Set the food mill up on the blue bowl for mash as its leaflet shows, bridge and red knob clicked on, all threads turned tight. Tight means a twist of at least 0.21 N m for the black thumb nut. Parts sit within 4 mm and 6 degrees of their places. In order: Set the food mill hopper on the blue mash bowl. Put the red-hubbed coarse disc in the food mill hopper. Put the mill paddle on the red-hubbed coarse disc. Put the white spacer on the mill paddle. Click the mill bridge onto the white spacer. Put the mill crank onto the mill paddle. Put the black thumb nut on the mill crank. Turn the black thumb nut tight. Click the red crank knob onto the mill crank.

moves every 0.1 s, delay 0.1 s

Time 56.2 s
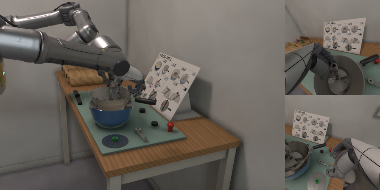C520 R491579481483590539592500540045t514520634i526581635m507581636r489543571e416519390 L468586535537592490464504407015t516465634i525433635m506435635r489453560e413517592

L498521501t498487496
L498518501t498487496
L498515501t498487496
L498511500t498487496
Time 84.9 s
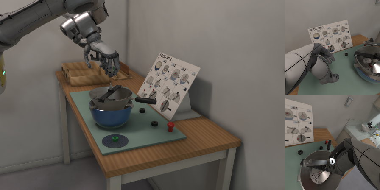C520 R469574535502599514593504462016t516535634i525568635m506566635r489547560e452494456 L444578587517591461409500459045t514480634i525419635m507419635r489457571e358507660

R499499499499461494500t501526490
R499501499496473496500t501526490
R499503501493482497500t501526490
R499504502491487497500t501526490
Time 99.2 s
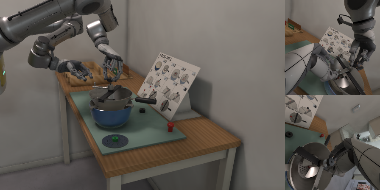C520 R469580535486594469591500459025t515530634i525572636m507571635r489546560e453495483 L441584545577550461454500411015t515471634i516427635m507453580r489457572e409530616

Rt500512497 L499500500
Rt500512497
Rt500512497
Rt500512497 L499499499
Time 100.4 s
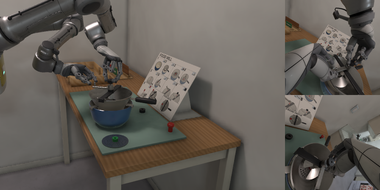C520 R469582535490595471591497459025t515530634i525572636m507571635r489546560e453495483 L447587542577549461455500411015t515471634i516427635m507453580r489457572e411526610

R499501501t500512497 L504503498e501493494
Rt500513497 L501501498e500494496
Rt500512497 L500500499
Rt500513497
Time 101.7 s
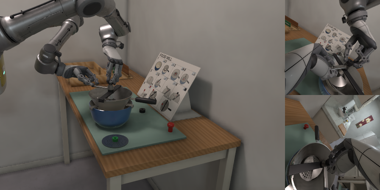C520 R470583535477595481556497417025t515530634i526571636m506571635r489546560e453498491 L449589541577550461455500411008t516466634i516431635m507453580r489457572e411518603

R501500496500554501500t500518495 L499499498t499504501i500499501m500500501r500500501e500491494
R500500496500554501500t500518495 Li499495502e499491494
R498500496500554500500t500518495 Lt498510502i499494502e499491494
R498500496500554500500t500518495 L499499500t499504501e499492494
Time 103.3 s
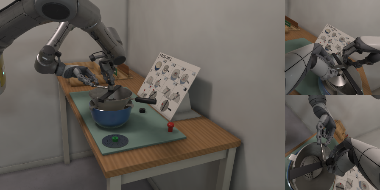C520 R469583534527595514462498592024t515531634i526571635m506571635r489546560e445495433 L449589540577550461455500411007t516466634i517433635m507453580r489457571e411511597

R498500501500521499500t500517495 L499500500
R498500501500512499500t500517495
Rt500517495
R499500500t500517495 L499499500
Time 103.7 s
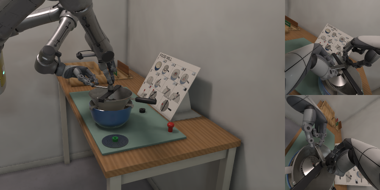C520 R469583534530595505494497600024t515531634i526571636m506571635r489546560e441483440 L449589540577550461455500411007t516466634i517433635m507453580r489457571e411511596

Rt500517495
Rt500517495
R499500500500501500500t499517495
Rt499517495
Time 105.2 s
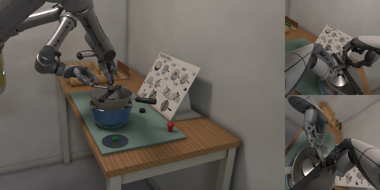C520 R469583534529595507487497599028t515528634i526573636m506573635r489546560e442487437 L449589540577550461455500411007t516466634i517433635m507453580r489457571e411511597

R502499497499454502500t500498500i500503500m500503500e522551491
R502498499499450503500t499495500i500506500m500505500r500499503
R500498501499449503500m500505500r500499506
R500498502498449502500m501504500r500499506
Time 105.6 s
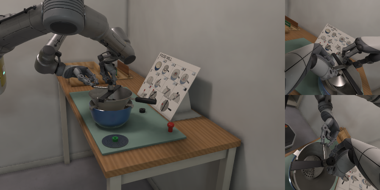C520 R470584533518596520431498572034t515527634i526577636m506576635r489546561e451507433 L450589540577550461455500411007t516466634i517433635m507453580r489457571e411510597

R501499502497449501500i500499500m501500500r500499506e521510553
R501499502497449500500r500499505
R500498502497449500500m500498500r500498504
R500498503496449499500
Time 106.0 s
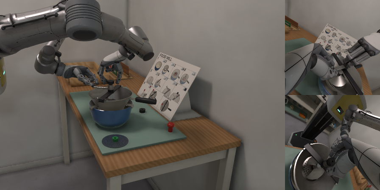C520 R470584534499597524400498504038t514524634i526578636m507578635r489544569e459512452 L449589540577550461455500411007t516466634i517433635m507453580r489457571e411510596

R499499504496449498500e503497557
R498499504496449497500r500500501
R498498503497449497500
R498497503498449497500e491481540
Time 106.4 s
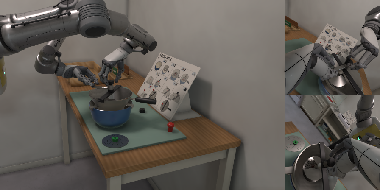C520 R470584534486598514425499433037t514524634i526578636m507578635r489543571e461512474 L449589540577550461455500411007t516466634i517433635m507453580r489457571e411511596

R498498503498449496500
R497497502498449496500e489478522
R496498502499449496500
R497498502500449496500
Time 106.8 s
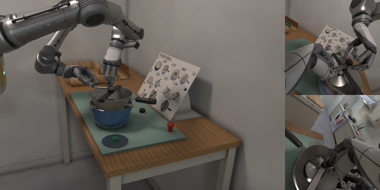C520 R470584534485599501493499400037t514524634i526578636m507578635r489543572e457503485 L449589540577550461455500411007t516466634i517433635m507453580r489457571e411510596

R497498501501449497500
R497498501501449497500e492481487
R497498501502449497500
R496498500502449498500
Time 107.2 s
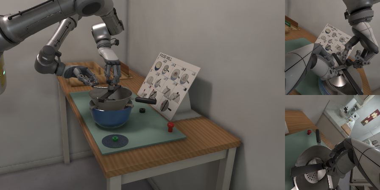C520 R470584535492599493564500424037t514524634i526578636m507578635r489543572e453494482 L449589540577550461455500411007t516466634i517433635m507453580r489457571e411511596

R497498499502449499500
R498498499503449499500
R498498499504450500500
R497498499504449501500
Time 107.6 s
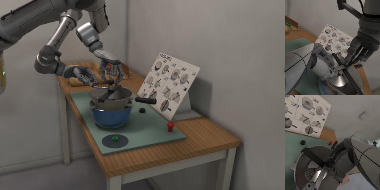C520 R470584535500600493599500490037t514524634i526578636m507578635r489543572e452491465 L449589540577550461454500411007t516466634i517433635m507453580r489457571e411511596

R497499498503450501500
R498499498503453501500e492515449
R498499499503456502500
R499498500503461502500
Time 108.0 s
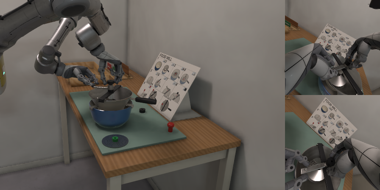C520 R469584534501600497580501560037t514524634i526578636m507578635r489543572e449496442 L449589540577550461454500411007t516466634i517433635m507453580r489457571e411511596

R500498501503468502500
R501498501503480501500
R500498501502492500500
R498499500
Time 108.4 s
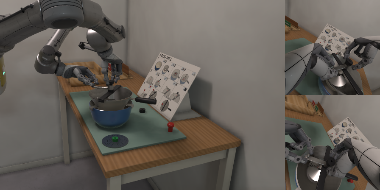C520 R470584534500600499544500590037t514524634i526578636m507578635r489543572e448503431 L449589540577550461455500411007t516466634i517433635m507453580r489457571e411511597

hold
hold
hold
hold
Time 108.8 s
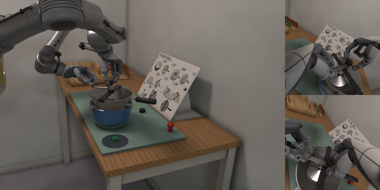C520 R470583534500600500543500590037t514524634i526578636m507578635r489543572e448504430 L449589540577550461455500411007t516466634i517433635m507453580r489457571e411511597

R498499501
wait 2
R498498501i500498500
Rt500503500i500495500m500496500
R498499501500501500500t501506500i500492500m500493500
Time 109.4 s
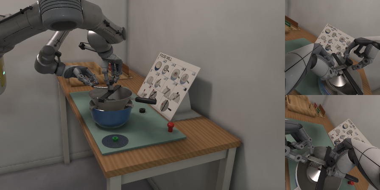C520 R469583534500600500543500590037t514524634i526578636m507578635r489543572e448504431 L449589540577550461455500411007t516466634i517433635m507453580r489457571e411511597

R499499501500502500500t501509500m500490500
R498499501500504500500t501509501i500493500m500495500
R498500500500512500500t500499500i499497499m500499500
R497500500499521500500t500506498i499495498m500498498r500500499 L498499500
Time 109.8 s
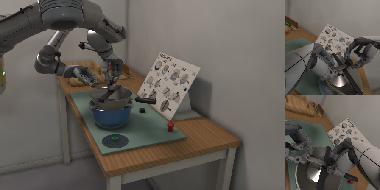C520 R470583534500600500546500589026t515529635i526571636m507571636r489543572e448503431 L449589540577550461455500411007t516466634i517433635m507453580r489457571e411511597

R497500500499532500500t501512495i498492497m500494497r500500497e504489520 L498499500
R498499501499541500500t501516495i498490497m499491496 L498499500
R498499501499547499500t501515496r500500497 L498499499
R498498501499550499500t501515496r500500497
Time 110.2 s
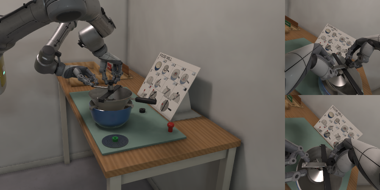C520 R469584534499600500581501559024t515530634i526570635m507571635r489543569e449498439 L449589540577550461455500411007t516466634i517433635m507453580r489457571e411511596

R498498501499551499500t501516496i499490498m500492498r500500497 L499499499
R498499501498551499500t501516496r500500497e508494557
R498498501498552499500t501516496i499491498m500493498r500501497 L498499499
R497498502498552500500t501517495r500501497e504500553
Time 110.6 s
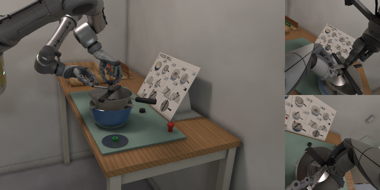C520 R469584534499600501599501487023t515530634i526569636m506569635r489543566e453494460 L449589539577550461455500411007t516466634i517433635m507453580r489457571e411511596

R498499502499551500500t501517495r500501497 L498499499i499500501
R498499502499551500500t501517495e504511538
R498499501499552501500t501517495r500501498 L498500499
R498499501499552501500t501517495e505517524 L498499499i500502500
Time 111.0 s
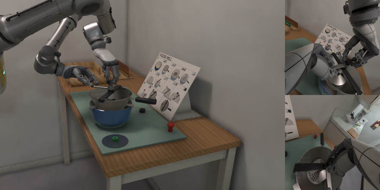C520 R469584535501600501561501421023t515530634i526569636m506570635r489545562e454496478 L449589539577550461455500411008t516466634i516432636m507453580r489457571e411511595

R499499501499551501500t501517495r500502499e504514518 L499499499i500502499
R499499501500551501500t501516495 L499499499
R499499501500551501500t501516495 L498499498
R499499501500551501500t500516495e507517496 Li500501499
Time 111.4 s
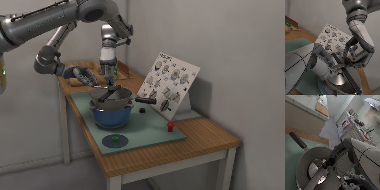C520 R469584535501600500487500401023t515530634i526569636m506570635r489546560e456502485 L449589538577550461455500411007t516466634i516433636m507453580r489457571e412511595

R499499501501552500500t500516496 L498499499
R499499500501552500500t500516496 Le499494496
R500498500501551501500t500516496 L498499499e499491493
R500499500501552501500t500516495 Le498491491
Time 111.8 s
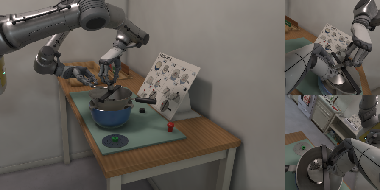C520 R469584535501600499421500439023t515530634i526569636m506570635r489547560e459508479 L449589538577550461455500411007t516466634i517433635m507453580r489457571e412510593

R499499500501552500500t500516495 L498500499
R499498500502552500500t500516495 L498499499
R500498500502552500500t500516496i498491497e495497455
R500499500502552500500t500516496 L498499500
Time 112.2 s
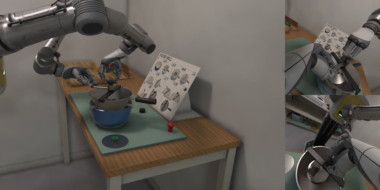C520 R470584535500600499401501512023t515530634i526569636m506570635r489547560e460509463 L449589537577550461455500411007t516466634i517433635m507453580r489457571e411508590

R499498500502552500500t500516496
R499498500502552500500t500516495 L498499499i500500501
R499499500501552500500t500516495e482484465
R499498500501551499500t500516495 L498499499
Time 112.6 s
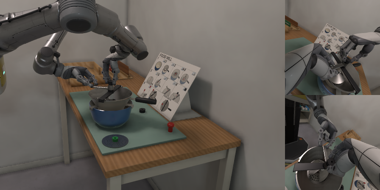C520 R470584534500600499439501579023t515530634i526570635m506570635r489547560e454505444 L449589537577550461455500411007t516466634i517433635m507453580r489457571e411508590

R499498500501546499500t500516496e483479483
R499498500502537499500t500516496e487484491 Li500501499
R499498500501527499500t500516496 L499500500
R499498500501518500500t500516495
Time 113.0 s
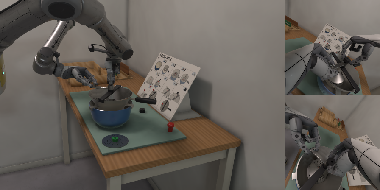C520 R470584534500600500502500600023t515530634i526570635m506570635r489547560e447495437 L449589536577550461455500411008t516466634i517432636m507453580r489457571e411508590

R499498501500510500500t500516495
Rt500516495
R499498500500501499500t500516496
Rt499516496
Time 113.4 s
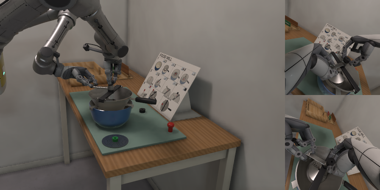C520 R470584534499600500520500598023t515530634i526570635m506570635r489547560e444489439 L449589536577550461455500411007t516466634i517433635m507453580r489457571e411508590

Rt499516496
Rt499514496i498492498
R498499501500499500500t500507498i499496499m500497499 Li499501500
R498499501500498500500t500500499i501500500m500501500
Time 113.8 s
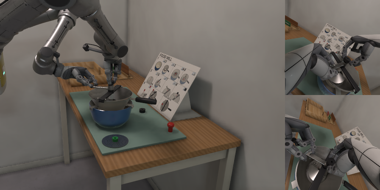C520 R470584534500600500520500598024t515530634i526570636m506570635r489547560e444489439 L449589536577550461455500411007t516466634i517433635m507453580r489457571e411508590

R498499501499491500500t500499500i500501500
R498499500499480500500i500501500m500501500
R499499500500467500500t500499500i499501500m500501500 L499499500i500499500
R500499499500455500500t500499500i500502500m500502500
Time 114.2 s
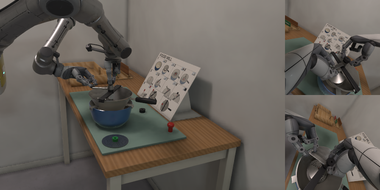C520 R470584534500600499497501600027t515528634i526572636m506571635r489547560e447495436 L449589536577550461455500411007t516466634i517434636m507453580r489457571e411508590

R500499500500449501500t499495500i500507500m500506500r500499502
R498500501500447501500t499496500i500507499r500498505
R497500502500447501500i499505499r500497507
R498499501500447500500i499501500r500498507
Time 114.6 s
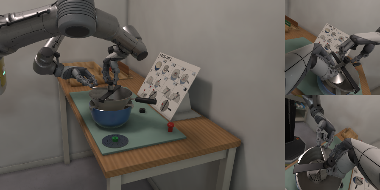C520 R470584534501600500429500570038t514524634i526579635m506577635r489545564e455509442 L449589536577550461455500411007t516466634i517433635m507453580r489457571e411508590

R498499501499447500500i500499500r500499505
R498499501499447500500i500498500r500500503
R498500501499447500500r500500502e506502552
R498500501498447500500
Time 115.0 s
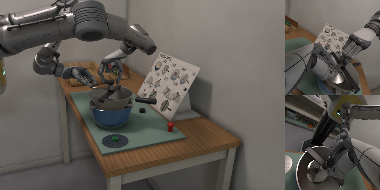C520 R470584534500600502400500498038t514523634i526578635m506577635r489544570e461514461 L449589536577550461455500411007t516466634i517433635m507453580r489457571e411508590

R497499501498447499500
R497499501498448499500
R498498501499447499500e493483534
R498498501499447498500e488471530
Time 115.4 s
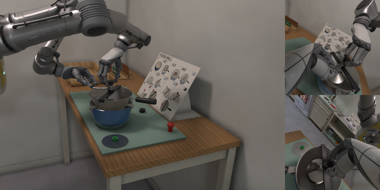C520 R470584534499600501432500427038t514523634i526578635m506577635r489543571e461512477 L449589536577550461455500411007t516466634i517433635m507453580r489457571e411508590

R498498501499447498500e485467524
R498498501499447499500
R498498500499447499500e490480503
R499499500499447499500
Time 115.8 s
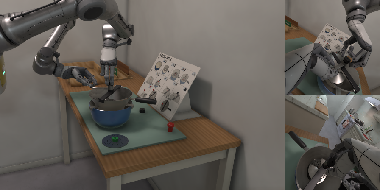C520 R470584535499600501505501400038t514523634i526578635m506577635r489543571e455499485 L449589536577550461455500411007t516466634i517433635m507453580r489457571e412508589

R499499499499447499500
R498499500500447499500
R498498500501447499500
R498498500500447499500
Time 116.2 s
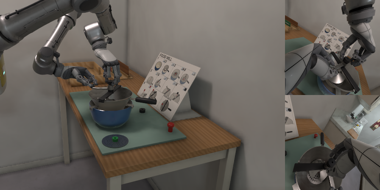C520 R470584535499600500576501435038t514523634i526578635m506577635r489543571e453492478 L449589536577550461454500411007t516466634i517433635m507453580r489457571e411508590

R498498500500448499500
R498499500501447500500
R498499499501447500500
R498499499501448500500e493510445
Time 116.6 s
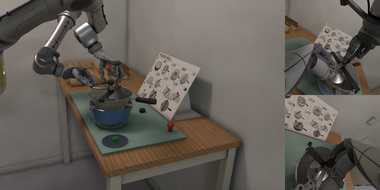C520 R469584534499600499600501509038t514523634i526578635m506577635r489543571e451491459 L449589536577550461454500411007t516466634i517433635m507453580r489457571e411508590

R498499499501451500500
R498499500501454500500
R499499500501459501500
R500499500502466501500
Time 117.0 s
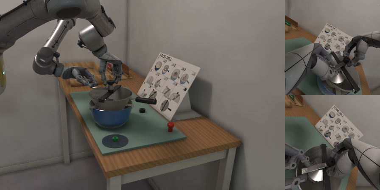C520 R469584534500600498569502573038t514523634i526578635m506577635r489543571e449496439 L449589536577550461455500411007t516466634i517433635m507453580r489457571e411508590

R500499500503474500500e500518483
R500499500502486500500
hold
hold
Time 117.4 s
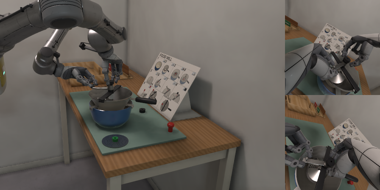C520 R470584534500600499543500590038t514523634i526578635m506577635r489543571e448502431 L449589536577550461455500411007t516466634i517433635m507453580r489457571e411508590

hold
Rt500502500i500498500m500497500
R498499500500502500500t501505500i500495500m500494500
R498499501500503500500t501508500i500492500m500491500
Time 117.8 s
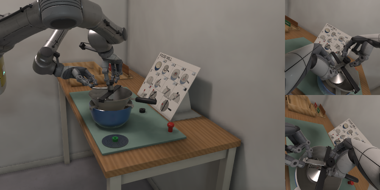C520 R470584534500600500543500590036t514524634i526577635m506576636r489543571e448503431 L449589536577550461455500411007t516466634i517433635m507453580r489457571e411508590

R498499501500504500500t502510500i500490500m500495499
R498499501500511500500t501505500i500496500m500495499
R497499500500521500500t500502499i500499499m500498499
R497500501499532500500t500508497i499496498m500495498r500500498e505492519
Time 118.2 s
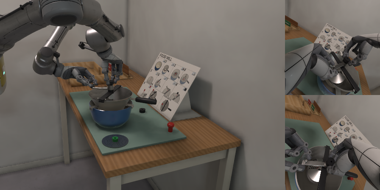C520 R470584534499600500555500583025t515529635i526572636m506570635r489543571e448500432 L449589536577550461455500411007t516466634i517433635m507453580r489457571e411508590

R498499501499541499500t501514496i498492498m500492497r500500497
R498499501499547499500t501515496i498492498r500500497
R498498502499549499500t501515496i498492498m500492497r500500497
R498498502499551499500t501516496i499492498r500500497e509489557
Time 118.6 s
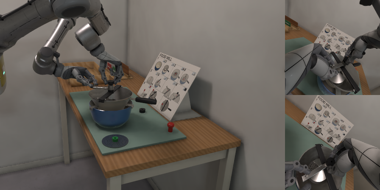C520 R469584534499600501594501535024t515530634i526571635m506569635r489544568e450496443 L449589536577550461455500411008t516466634i517433636m507453580r489457571e411508590

R498499502499552499500t501516496r500500497
R497498502498552500500t501516496r500501497 Li500501500
R497498502498551500500t501516496m500492498r500501497e503500552
R498499501498551500500t501516496r500501497
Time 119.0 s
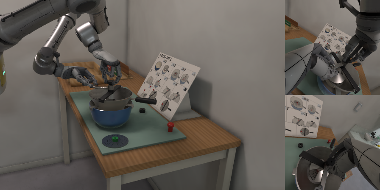C520 R469584534499600501591501458024t515530634i526571635m507569635r489544564e453493465 L449589536577550461455500411008t516466634i517432636m507453580r489457571e412508590

R498498502498551500500t501516496r500501497e503509539
R498499502499552500500t501516496
R498499502499552500500t501516496r500501499
R498499501500551501500t501516496r500501499 Li500501499
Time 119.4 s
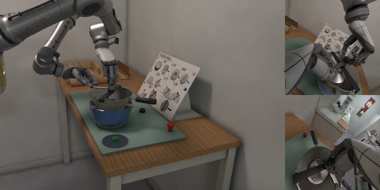C520 R469584534500600501544500410024t515530634i526571635m507569636r489545561e454496481 L449589536577550461455500411008t516466634i517432636m507453580r489457571e411508589

R499499501500551501500t501516496e507519508 L498499500
R499499501500552501500t501515496
R499499501500552500500t501515496
R499499501500551500500t501515496
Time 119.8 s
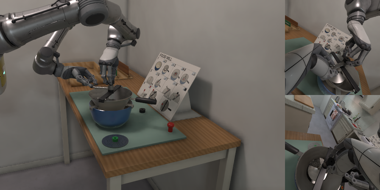C520 R469584535500600500459500409024t515530634i526571635m507569636r489546560e457504484 L449589536577550461455500411007t516466634i517433635m507453580r489457571e411508589

R499499500501551501500t501515496e507513482
R499499500501552501500t501515496
R499499501501552500500t501515496
R499499500501552500500t501515496
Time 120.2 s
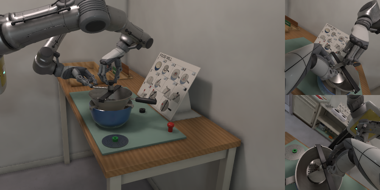C520 R470584535501600499406500465024t515530634i526571635m507569636r489546560e460509476 L449589536577550461455500411007t516466634i517433635m507453580r489457571e412508589

R499498500501552500500t501515496 Li499501501
R499499500502552501500t501515496
R499499500502552501500t501516496
R499498500502552500500t501516496
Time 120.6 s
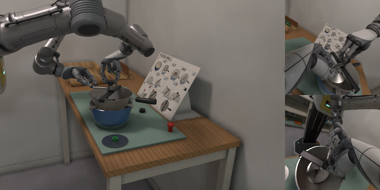C520 R470584535500600499409501541024t515530634i526571635m507569636r489546560e459509458 L449589536577550461455500411007t516466634i516433636m507453580r489457571e412508589

R499499500501552500500t501515496 Li500501499
R498499500501551500500t501515496
R498499501501551499500t501516496
R498499501502545499500t501516496
